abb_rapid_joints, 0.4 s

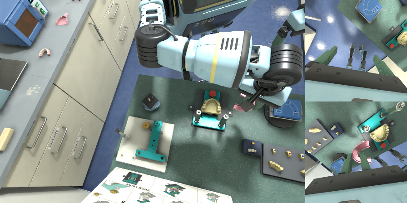R joints 143 16 -99 76 112 -93 107, 555 -64 153, 1 1 -100, -74 -67 -1, 23. L joints 145 31 -83 106 -62 102 -101, 420 112 214, 0 0 -100, 0 -100 0, 110. Torso joints 377. Base. Camera 725 -340 733, -43 -4 -90, 24 96 -15
T_ROB_R: MoveAbsJ [142.5,15.8,-99.0,76.1,112.2,-92.6,107.0], vmax, fine, tool0;
T_ROB_R: g_MoveTo 22.9;
T_ROB_L: MoveAbsJ [145.4,31.2,-83.5,106.0,-62.4,102.2,-100.8], vmax, fine, tool0;
T_ROB_L: g_MoveTo 110.0;
Set_torso [376.8];
Set_base [0.0,0.0,0.0];

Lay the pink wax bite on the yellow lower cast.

T_ROB_R: MoveAbsJ [141.4,21.7,-94.3,84.4,110.6,-95.6,69.6], vmax, fine, tool0;
T_ROB_R: g_MoveTo 20.3;
T_ROB_L: MoveAbsJ [145.4,31.2,-83.4,105.9,-62.4,102.3,-100.8], vmax, fine, tool0;
Set_base [-0.1,0.0,0.0];
